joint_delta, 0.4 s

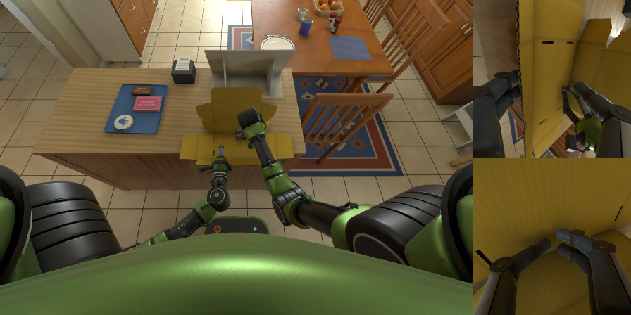R joints -22 12 90 -21 -98 -65, 553 -32 843, 23 37 -90, -1 93 38, 6, tips 0 -10 143, 12 14 147, -12 14 147. L joints -50 -26 117 -83 -51 -95, 420 62 900, 70 1 -71, 71 0 70, 65, tips 0 39 145, 12 -44 147, -12 -44 147. Torso joints 653. Base. Head 0 66. Camera 87 0 1636, 41 0 -91, 0 -100 0

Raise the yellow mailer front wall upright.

R499499483505511505524t500476508i500499500m500500500 L592556476544585439481t500500500i500510500m500510500 T499 B500500500
